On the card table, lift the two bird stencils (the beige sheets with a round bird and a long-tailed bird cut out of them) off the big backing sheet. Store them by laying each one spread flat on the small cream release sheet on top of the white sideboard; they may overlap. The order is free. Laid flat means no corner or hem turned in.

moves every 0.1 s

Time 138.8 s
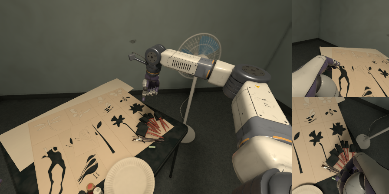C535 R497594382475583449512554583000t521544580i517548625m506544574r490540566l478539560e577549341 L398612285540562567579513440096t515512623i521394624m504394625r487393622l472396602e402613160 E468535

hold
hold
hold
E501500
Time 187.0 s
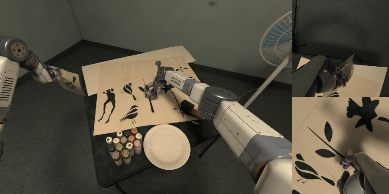C548 R495651399414551495547582532036t521544580i521598626m504593625r490540566l478539560e557584320 L397590375518544588529412539000t514456625i525451625m504444622r490460565l479461558e385593278 E495548

Rm497515499 L492502499m500506497
Rm496514499
hold
Lm501506497
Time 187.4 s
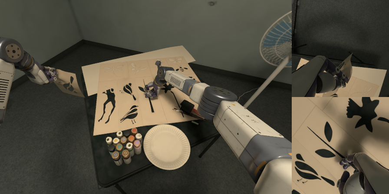C548 R495651399414551495547582532036t521544580i521598626m504593626r490540566l478539560e557584320 L393590373516544588527412539000t513457626i525451625m504445622r490460565l479461558e384593277 E495548

hold
hold
Rm495514499 Lm500506497
hold
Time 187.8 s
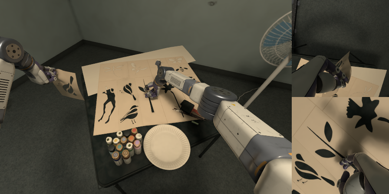C548 R495651399414551495547582532036t521544580i521598626m504593626r490540566l478539560e557583320 L393590373516544588527412539000t514457626i525451625m504446622r490460565l479461558e384593277 E495548

hold
Rm495515498 Lm501506497
hold
Rm496516497
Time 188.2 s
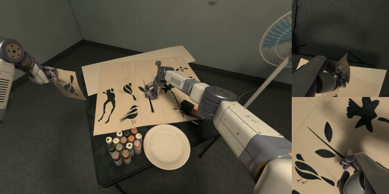C548 R495651399414551495547582532036t521544580i521598626m504593626r490540566l478539560e557583320 L393590373516544588527412539000t514458626i525451625m505447621r490460565l479461558e384593277 E495548

Rm496515497
Lm500506497
Rm497514497
Rm497515498
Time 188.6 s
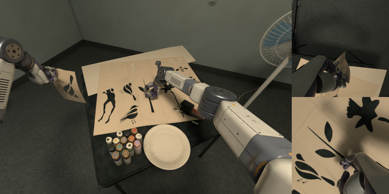C548 R495651399414551495547582532036t521544580i521598626m504593625r490540566l478539560e557584320 L393590373516544588527412539000t514458626i525451625m505448621r490460565l479461558e384593277 E495548

hold
Rm497516499
Lm500506497
Rm497515499
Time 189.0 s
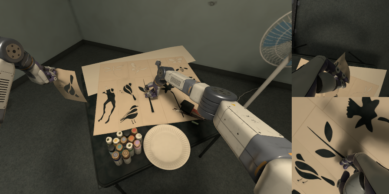C548 R495651399414551495547583532036t521544580i521598626m504593625r490540566l478539560e557584320 L393590374516544588527412539000t514458626i525451625m504448621r490460565l479461558e384593277 E495548

hold
Rm497514499
hold
Rm496514499
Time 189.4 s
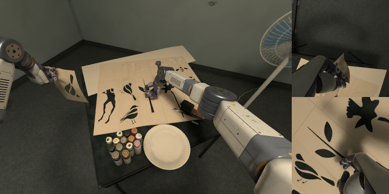C548 R495651399414551495547582532036t521544580i521598626m504593626r490540566l478539560e557583320 L393590373516544588527412539000t514458626i525451625m504448621r490460565l479461558e384593277 E495548

hold
Rm496515498
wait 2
R501511496m495515497
R503511496497499502500
R507511495497498502500
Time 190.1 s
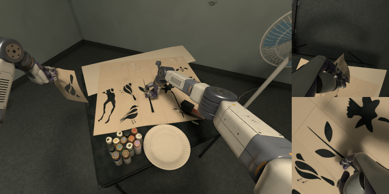C548 R495651399414550494546583532036t521544580i521598626m504592625r490540566l478539560e557584320 L393590373516544588527412539000t514458626i525451625m504448621r490460565l479461558e384593276 E495548

R510510495m495515497
R512510494498498501500
R515510495m493517498
R515510495497499500500m494514499
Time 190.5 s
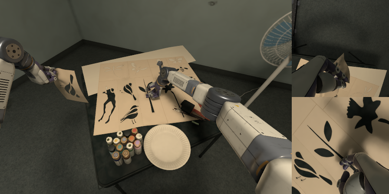C548 R498651397413549491543583534035t521544580i521598626m505591625r490540566l478539560e560584319 L393590373516544588527412539000t514458626i525451625m504448621r490460565l479461558e385593276 E495548

R515508496497499499500m498506500
R513499496m499504500
R511488495m499504500
R507477493
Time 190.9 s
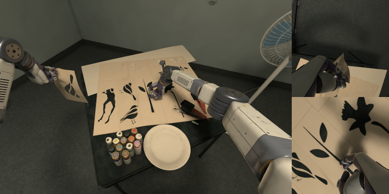C548 R501648395414550489544584533037t521544580i521598626m504594626r490540566l478539560e565584318 L393590373516545588527412539000t514458626i525451625m504448621r490460565l479461558e384593276 E495548

R504470491e528485501
R504473482500499499500
R506477472500499497500
R508487459500498496500
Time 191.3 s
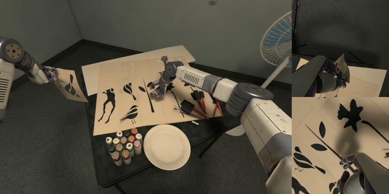C548 R503638386415552489546582533037t521544580i521598626m503594626r490540566l478539560e579578317 L393590373516544588527412539000t514458626i525451625m504448621r490460565l479461558e384593276 E495548

R510491450501498495500
R510495445501497494500e541490484
R510494444500497494500e535490485
R509495445500497494500e531490485
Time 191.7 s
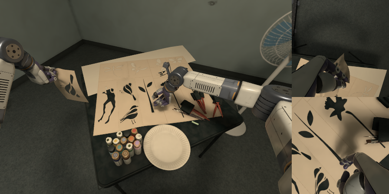C548 R507636367419558488551578536037t521544580i521598626m503594626r490540566l478539560e596575311 L393590373516544588527412539000t514458626i525451625m504449621r490460565l479461558e384593276 E495548

R510496445500498494500e528492485
R510495445501498494500e525492485
R510495445501497494500e522492486
R509495445501497494500
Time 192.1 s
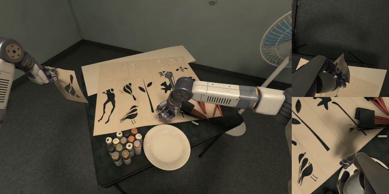C548 R511635345425565487557573538037t521544580i521598626m503594626r490540566l478539560e606571305 L393590373516544588527412539000t514458626i525451625m504449621r490460565l479461558e384593276 E495548

R509497446500497494500
R508503454500498495500
R508511463500498496500
R507519472
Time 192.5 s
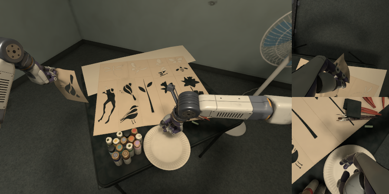C548 R516637324431571485561568541037t521544580i521598626m503594626r490540566l478539560e612572300 L393590373516544588527412539000t514458626i525451625m504449621r490460565l479461558e384593276 E495548

R506524479
R505527484
R505528487e502510494
R503523492
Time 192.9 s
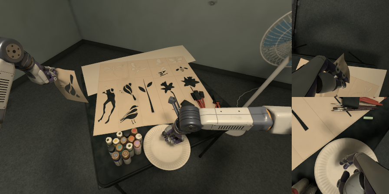C548 R518647318431571485561568541037t521544580i521598626m503594626r490540566l478539560e613576297 L393590373516544588528412539000t514458626i525451625m504449621r490460565l479461558e384593276 E495548

R502517495
R501513498
R500512499
hold
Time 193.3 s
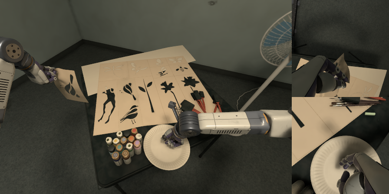C548 R518652317431571485561568541036t521544580i521597626m503594626r490540566l478539560e613579296 L393590373516544588527412539000t514458626i525451625m504449621r490460565l479461558e384593276 E495548

Ri500502499m501500500
R499503500i500505499
Ri500508498m501501499
Ri500509498m501502499
R500504500i500510498
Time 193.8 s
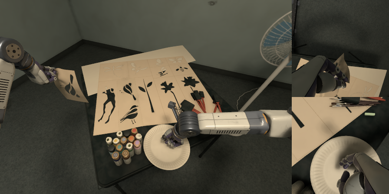C548 R518652317431571485561568541036t521544580i521596626m505594625r490540566l478539560e613579297 L393590373516544588527412539000t514458626i525451625m504449621r490460565l479461558e384593276 E495548

R500507502i500511498
R502508505i500511497m499500501
R503508509i501516495m499499501
R503508513i503512497m498500502
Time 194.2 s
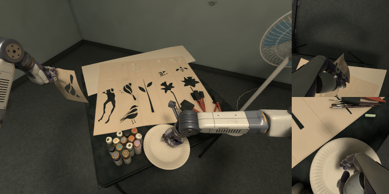C548 R519653320431571485561568541031t521544580i519592626m504590625r490540566l478539560e613579297 L393590373516544588527412539000t514458626i525451625m504449621r490460565l479461558e384593277 E495548

R504506516i505515496m498504502
R505506516i507518496m499509501
R505506516i507518496m501514500
R505506515i505518496m503517498
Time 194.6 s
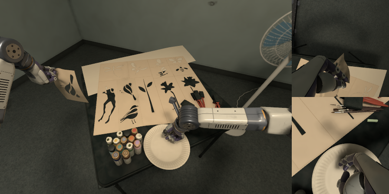C548 R520653325431571485561568541031t521544580i523593627m502589626r490540566l478539560e613578298 L393590373516544588527412539000t514458626i525451625m504449621r490460565l479461558e384593277 E495548

R506507515i502518495m505516498
R505507513i498518495m506515498
Ri494518494m505516498e500498501
Ri492518494m502516498
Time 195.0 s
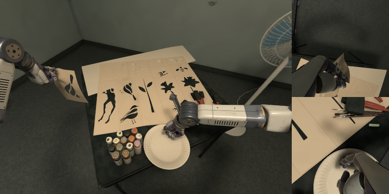C548 R521652329431571485561568541035t521544580i522595626m507594625r490540566l478539560e613577298 L393590373516544588527412539000t514458626i525451625m504449621r490460565l479461558e384593277 E495548

Ri492517494m497514498 L501501502
Ri493518493m493511499
Ri496518494m491508500
Ri501517494m491504502
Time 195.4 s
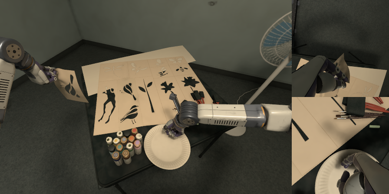C548 R521652330431571486561567542038t521544580i516598625m502597624r490540566l478539560e613577298 L393590373516544588527412539000t514458626i525451625m504449621r490460565l479461558e385593276 E495548

Ri508516495m493500503
Ri511516495m497498503
Ri511515496m502499502
Ri511512497m507502500
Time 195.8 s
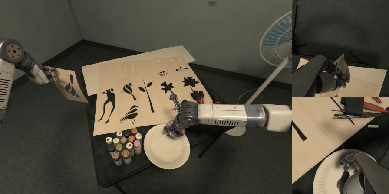C548 R521652329432572486561567542035t521544580i522598625m500591627r490540566l478539560e613577299 L393590373516544588527412539000t514458626i525451625m504449621r490460565l479461558e384593277 E495548

Ri509511497m508505498
R500504502i503512497m508508495
R500500504i495513497m507507495
R501500509i491513496m502507496
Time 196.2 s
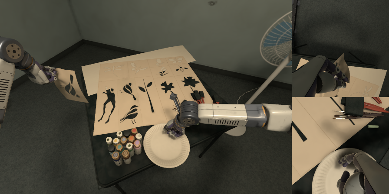C548 R521652330431571486561567541040t521544580i525600626m511597622r490540566l478539560e613576298 L393590373516544588527412539000t514458626i525451625m504449621r490460565l479461558e384593276 E495548

R502501513i491511496m496499501
R503503515i490508496m494496503
R504503515i491508496
R503504516i496508497m497496503
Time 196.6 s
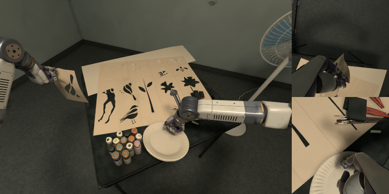C548 R522651335431571485561568541036t521544580i514598626m504593624r490540566l478539560e612576299 L393590373516544588527412539000t514458626i525451625m504449621r490460565l479461558e384593276 E495548

R503503516i503508498
R503503516i510508498m500500501
R502503514i510508498m501504500
R501503509i510507498m502508499
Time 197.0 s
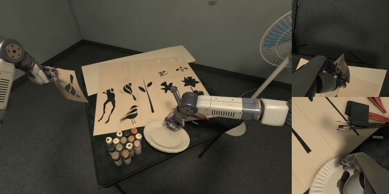C548 R523652340431571485561568541035t521544580i521598626m504592626r490540566l478539560e611576300 L393590373516544588527412539000t514458626i525451625m504449621r490460565l479461558e384593276 E495548

R500503504i510507497m502510498
Rm502509498
R500503501i502507497m500507499
Ri494505498m497503501
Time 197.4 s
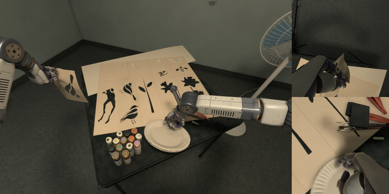C548 R523652341431571485561568541040t521544580i528600624m506598624r490540566l478539560e611576300 L393590373516544588527412539000t514458626i525451625m504449621r490460565l479461558e384593276 E495548

Ri491503499m495498502
Ri490501500m495493503
Ri491497501m496490503
Ri492494502m499490502
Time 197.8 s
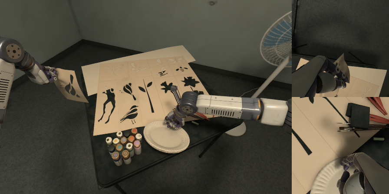C548 R523652341431571486561568541035t521544580i518598625m501592627r490540566l478539560e611576300 L393590373516544588527412539000t514458626i525451625m504449621r490460565l479461558e384593276 E495548

Ri496495501m503494500
Ri502500501m504501498
Ri509506499m503506498
Ri510511497m501507499
